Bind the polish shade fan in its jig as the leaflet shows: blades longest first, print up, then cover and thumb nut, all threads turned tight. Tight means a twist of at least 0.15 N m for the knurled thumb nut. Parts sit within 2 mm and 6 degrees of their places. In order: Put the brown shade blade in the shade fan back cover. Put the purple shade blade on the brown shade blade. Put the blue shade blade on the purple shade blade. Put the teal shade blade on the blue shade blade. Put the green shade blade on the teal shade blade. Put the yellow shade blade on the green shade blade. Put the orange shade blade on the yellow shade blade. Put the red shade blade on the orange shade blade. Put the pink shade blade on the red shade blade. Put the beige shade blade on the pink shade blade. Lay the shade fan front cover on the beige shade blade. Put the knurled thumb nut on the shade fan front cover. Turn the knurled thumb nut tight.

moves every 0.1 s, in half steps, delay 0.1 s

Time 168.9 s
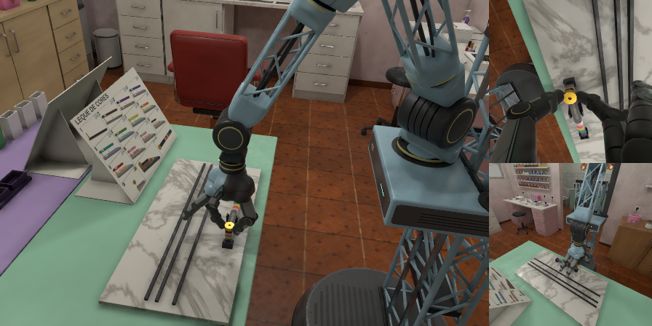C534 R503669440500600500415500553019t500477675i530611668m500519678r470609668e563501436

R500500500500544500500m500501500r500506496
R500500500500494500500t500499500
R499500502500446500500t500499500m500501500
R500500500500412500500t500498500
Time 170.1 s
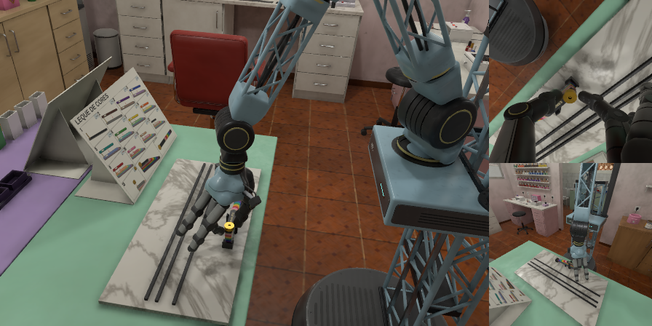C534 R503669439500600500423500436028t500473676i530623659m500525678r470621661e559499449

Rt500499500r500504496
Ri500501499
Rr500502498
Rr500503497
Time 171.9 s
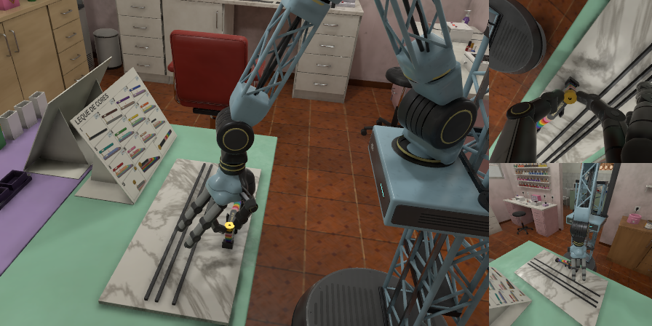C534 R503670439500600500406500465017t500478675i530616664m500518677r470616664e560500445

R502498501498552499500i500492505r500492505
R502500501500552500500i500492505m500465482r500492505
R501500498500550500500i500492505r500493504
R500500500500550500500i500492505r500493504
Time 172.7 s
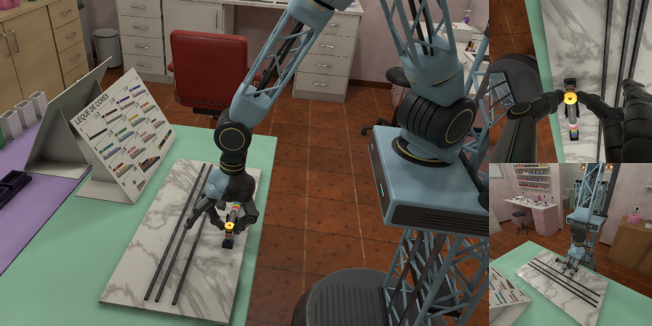C534 R503670439500600500405500532017t500478675i530599675m500518677r470600674e562501437

R500500500500550500500i500497501r500497501
R503500499500546500500
R500500500500538500500i500497501r500497501
R502500501500524500500t500512496i500499500m500481493r500499500
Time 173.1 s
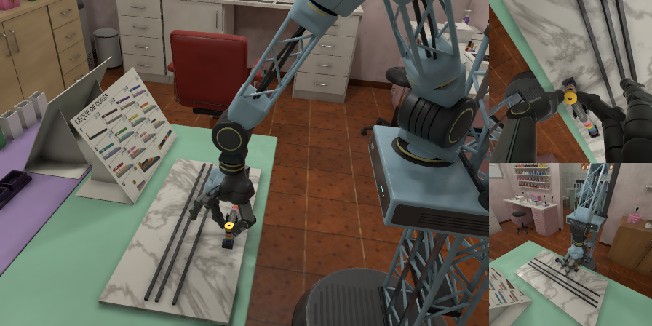C534 R503670439500600500424500566017t500478675i530596676m500518677r470596676e564502431

R502498501500508500500t500501500i500502499m500499500r500501500
R500498500500488500500t500499500m500501500
R499500502500468500500
R499500502500442500500t500499499m500500499
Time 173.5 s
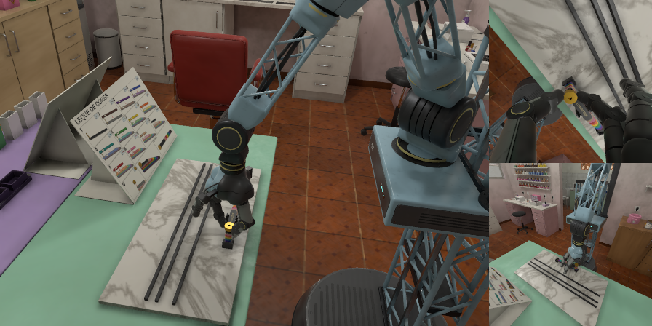C534 R503670439500600500425500566022t500476676i530597675m500521678r470597676e564502431

R500500500500418500500
R500498500500402500500t500498500m500501500
R500498500500396500500t500498500m500501500
R500498500500396500500
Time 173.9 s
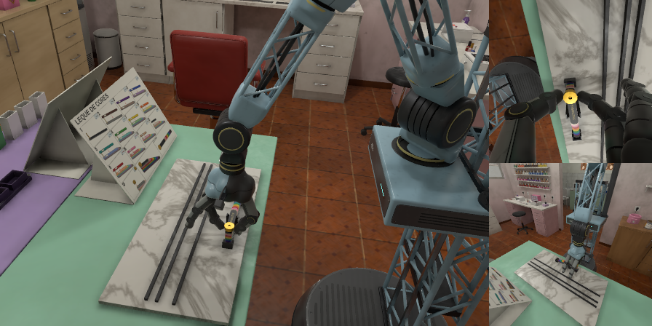C534 R503670439500600500403500523024t500475675i530597675m500522678r470597676e562500438

R502498501500398500500i500507497m500502500r500507496
R500498500502408501500i500515492r500516491
R500498500502424501500i500516490m500502500r500520487
R500498500500448500500i500515490r500515489
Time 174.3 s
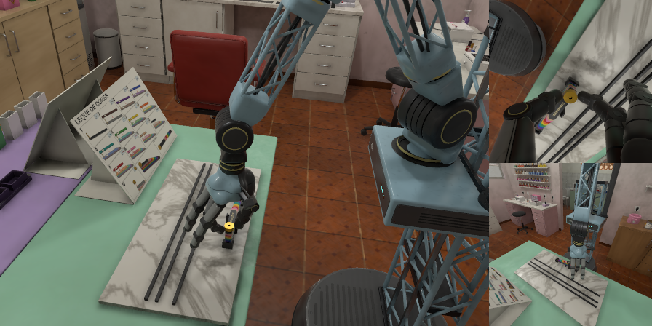C534 R503669439500600500412500453027t500473675i530605672m500524678r470604672e560499447

Ri500512490r500512491
Ri500509493r500508494
R500500500500500500500i500504496r500505496
Ri500505496
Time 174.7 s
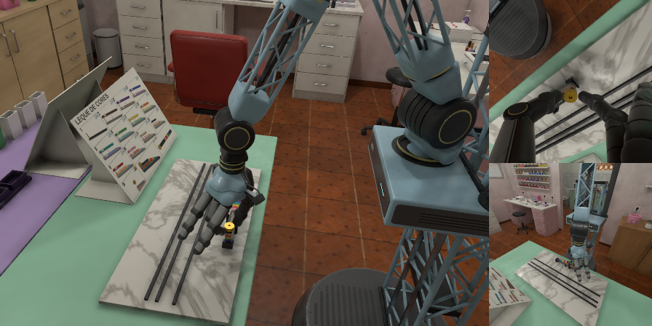C534 R503669439500600500425500434028t500473675i530620661m500525678r470623659e559499450

Ri500504496
Ri500503497r500502498
R500500500500506500500
R500500500500536500500
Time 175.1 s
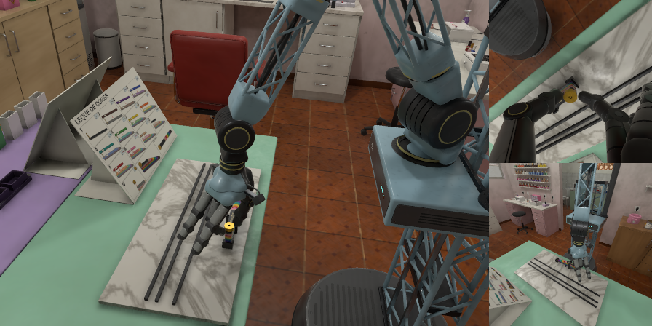C534 R503669439500600500425500434028t500473675i530624657m500525678r470623659e559499450

R501500498500564500500m500499500r500502498
R501500498500564500500t500503500m500496500e509502466
R500500500500546500500
R500500500500524500500t500503500m500496500
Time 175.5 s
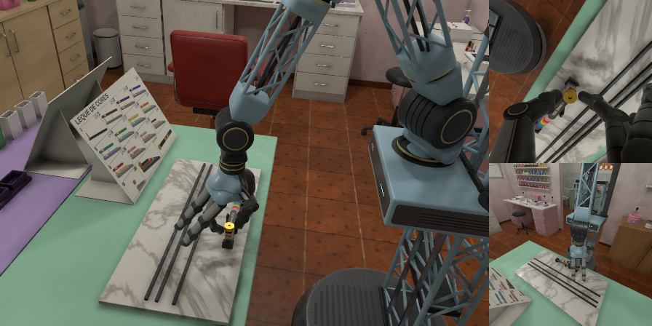C534 R503669439500600500407500462027t500474675i530625657m500524678r470622659e561499446

R500502500500512500500t500503501m500495500
R502502501500510500500t500502499m500495498
R502502501500516500500t500511496i500494505m500481492r500499500
R502500501498530499500t500520492i500493506m500469485r500496504
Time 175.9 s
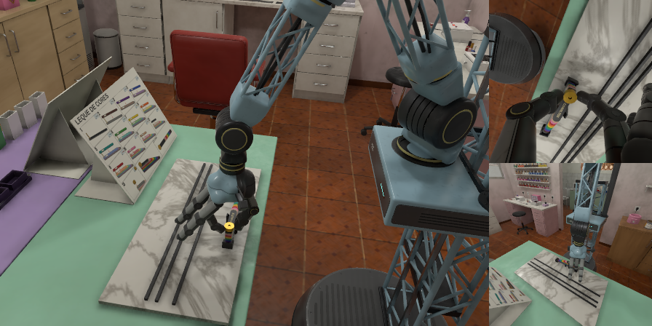C534 R503670439500600500403500477021t500476675i530624657m500520678r470622660e561500443

R500500500498542499500t500522490i500492506m500466483r500493506
R500500500500548500500t500523490i500492506m500466483r500493505
R500500500500548500500i500492506r500493505
R501500498500548500500i500492505r500493504
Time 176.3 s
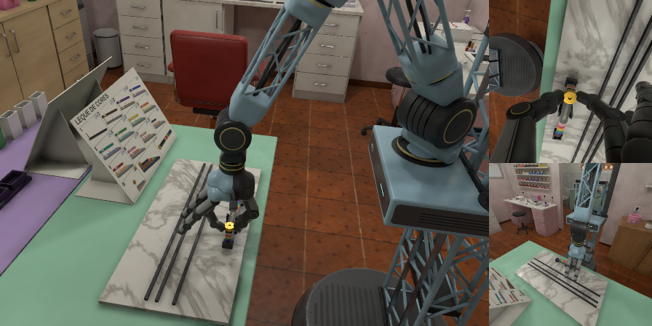C534 R503670439500600500400500502018t500478675i530616664m500519677r470614666e561500441

R500500500500548500500i500492505r500493504
R500500500500548500500i500492505r500493504
R500500500500548500500i500492505r500492505e508506472
R500500500500550500500i500492504r500493504
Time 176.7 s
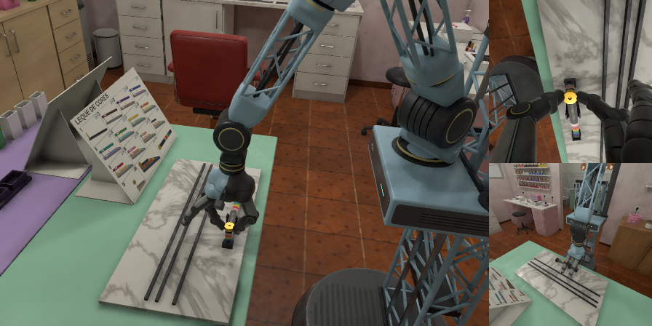C534 R503670439500600500406500535017t500478675i530606671m500519677r470605671e562501437

R500500500500548500500i500493503
R502500501500544500500i500494503
R502500501500536500500t500517494i500498501m500474489
Rt500506498i500501500m500491497
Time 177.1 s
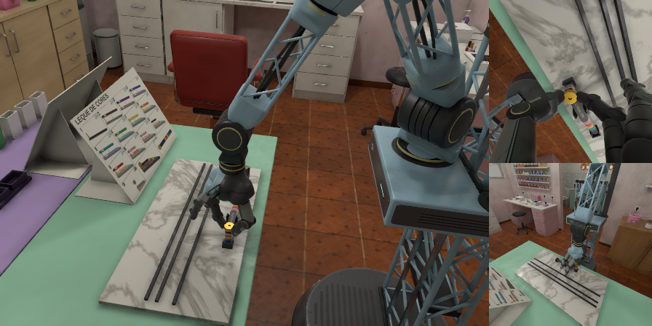C534 R503670440500600500423500564017t500478675i530597675m500519677r470599675e564502432

R500500500500500500500t500499500i500503498m500499500r500501500
R500500500500478500500m500500499
R499500502500456500500t500499500m500500499
R500498500500430500500t500499500i500501500
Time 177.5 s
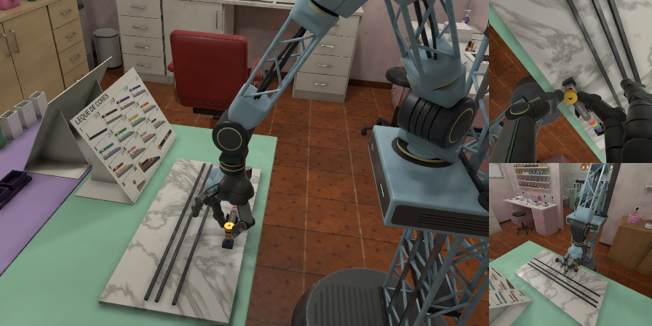C534 R503670439500600500423500563022t500476675i530598674m500521677r470600675e564502433

R500498500500410500500t500499500m500500499
R500498500500398500500m500499500
R500498500500396500500m500499500
R500498500500396500500e489494540
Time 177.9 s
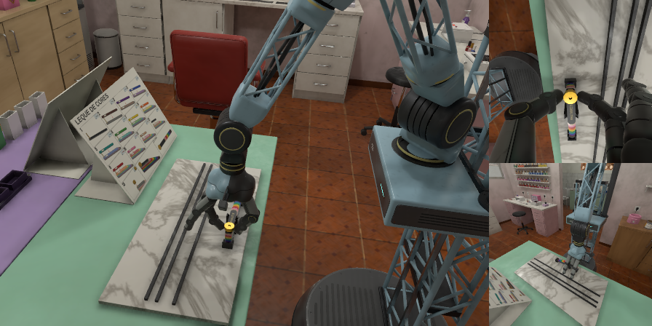C534 R503670439500600500400500504024t500475675i530599674m500522677r470600675e561500442

R500498500500400500500
R500498500502414501500
R502498501500434500500
R502500501500464500500
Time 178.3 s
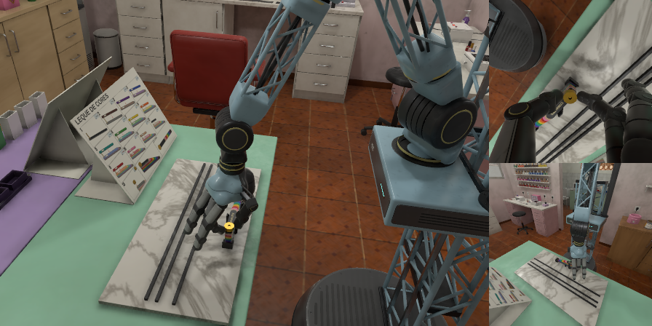C534 R503669439500600500415500447024t500475675i530599674m500522677r470600675e560499447

R500500500500488500500t500501500
hold
hold
hold
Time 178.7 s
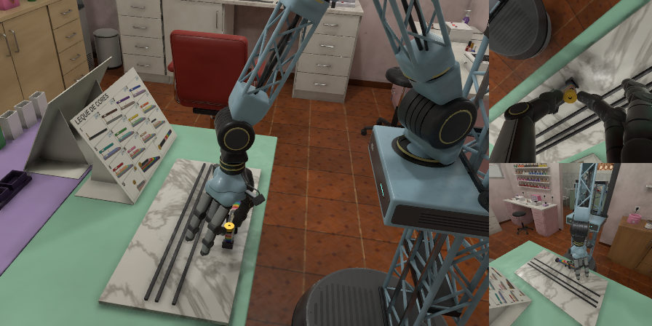C534 R503669439500600500425500434023t500475675i530599674m500522677r470600675e560499449

R500500500500524500500
R500500500500548500500t500500501i500526483m500500501r500525482
R500500500500550500500t500503501m500497501
R500500500500534500500t500499501
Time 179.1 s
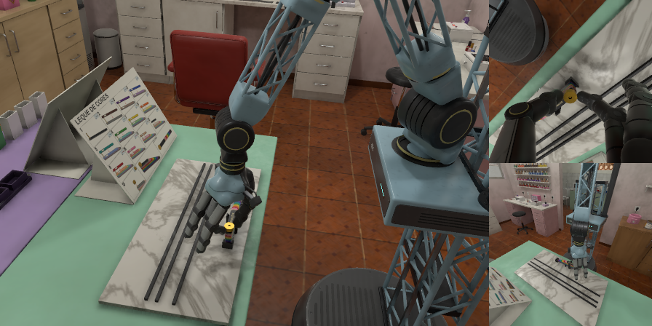C534 R503669439500600500413500451024t500475676i530613666m500522678r470613666e560499446

R500500500500518500500t500501500m500499500
R500502500500510500500t500509497i500499501m500486495r500499500
R500502500500508500500t500518493i500493506m500474488r500495504
R502502501500514500500t500515494m500478490r500493506
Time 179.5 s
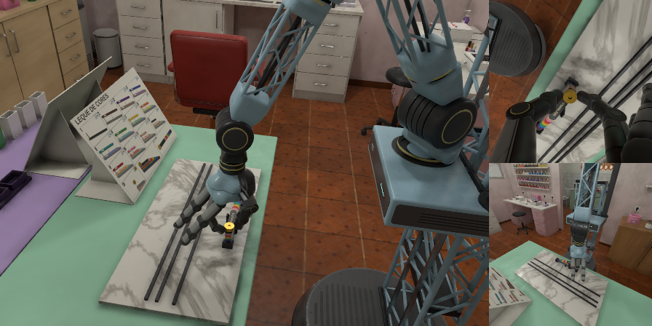C534 R503669439500600500407500462022t500475676i530624658m500521678r470624658e561499445

R502500501500528500500t500510496i500492506m500485494r500492506
R502500501498540499500i500492506r500492506
R500500500498546499500i500492506r500492506
R500500500500548500500t500512495i500492505m500481492r500492505
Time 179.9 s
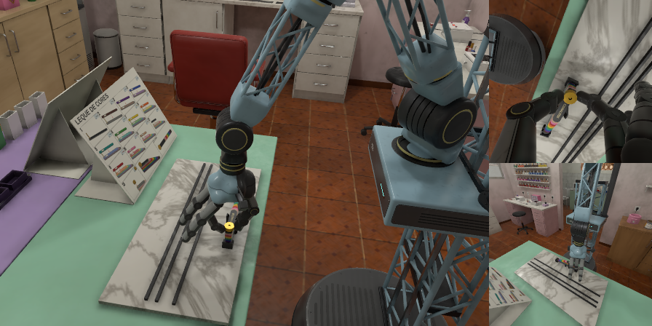C534 R503670439500600500402500479020t500477675i530614665m500520677r470614665e561500443

R500500500500548500500t500515494i500492505m500477490r500492505
R500500500500548500500t500517493i500492505m500473488r500492505
R500500500500548500500t500516494i500492505m500475489r500492505
R500500500500548500500t500510497i500493504m500484494r500492504
